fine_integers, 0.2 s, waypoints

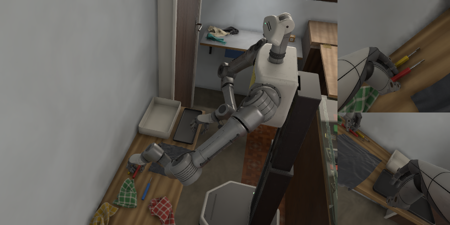R 367 -74 82, 17 0 -98, 98 0 17, 34, tips 15 26 134, 25 76 135, 7 76 135, -11 76 131. L 636 252 19, 0 0 -100, -100 5 0, 22, tips 15 -31 134, 25 -69 135, 7 -69 135, -11 -71 131. Base. Camera 178 1222 1371, 21 -72 -66, -96 -29 1
36749,-7379,8236,21301,21339,1885,3374,1451,2581,13397,2500,7552,13530,665,7597,13515,-1129,7623,13105,63573,25242,1877,21647,-22756,26,2189,1538,-3138,13439,2459,-6945,13543,655,-6950,13492,-1128,-7057,13115,0,0,0

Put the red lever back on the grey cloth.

36845,-7398,8279,21303,21339,1882,3428,1436,2590,13396,2503,7547,13509,668,7613,13520,-1127,7624,13102,63615,25245,1848,21639,-22734,6,1394,1638,-3638,13439,2459,-6444,13543,657,-6548,13491,-1128,-6562,13115,-1,-1,-5
